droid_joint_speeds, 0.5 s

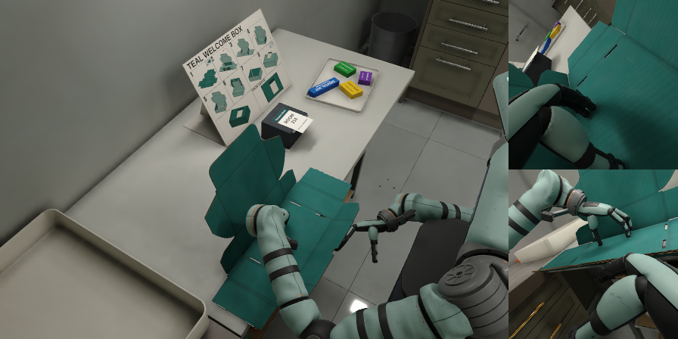R joints -10 6 -32 124 55 -50 47, 304 62 862, -11 94 -31, 99 12 0, 81, tips 13 -11 103, 17 86 105, 3 90 106. L joints 47 36 -31 91 101 -90 -16, 512 108 860, 6 0 -100, -13 99 -1, 69, tips 12 1 105, 18 -80 105, 3 -80 105. Torso joints 233. Base. Camera 215 733 1860, 35 -58 -73, -86 -51 0

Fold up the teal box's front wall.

[0.67, 0.28, 0.00, 0.13, 0.14, -0.76, 0.62, 0.00, 0.000, 0.000, 0.000, 0.000, 0.002, -0.001, 0.002, 0.002, -0.002, 0.00, 0.00, 0.00, 0.00, 0.00, 0.00, 0.00, 0.18, 0.000, 0.000, 0.000, 0.000, 0.000, 0.000, 0.000, 0.000, 0.000, 0.000, 0.000, 0.000, 0.000]
